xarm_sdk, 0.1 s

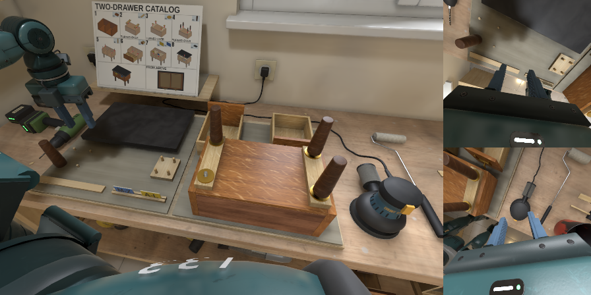R 534 -226 311, 18 24 -95, 79 -61 -1, 44. L 324 556 204, -1 0 -100, 43 -90 0, 44. Base. Head 26 45. Camera 102 36 541, 63 31 -71, 44 -90 0
right.set_servo_cartesian([533.7, -225.7, 311.3, -179.6, -17.3, 52.1])
right.set_gripper_position(343)
left.set_servo_cartesian([324.1, 555.9, 203.9, -179.8, 0.5, 25.6])
left.set_gripper_position(343)
base.move(0.0, 0.0, 0.0)
head.move(26.1, 45.1)

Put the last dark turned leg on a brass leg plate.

right.set_servo_cartesian([533.3, -225.6, 311.5, -179.8, -17.4, 52.2])
left.set_servo_cartesian([303.4, 605.1, 186.0, -179.9, 0.0, 27.0])
base.move(-0.1, 0.2, 0.0)
